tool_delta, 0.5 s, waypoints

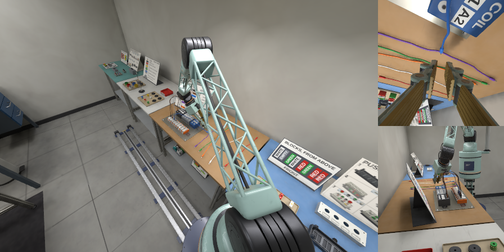R 152 775 807, 58 75 -32, 47 1 88, 18. Base. Head -20 44. Camera 861, 0 70 72, 100 0 0

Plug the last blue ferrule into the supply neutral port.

R526497543499498500500 B500500500
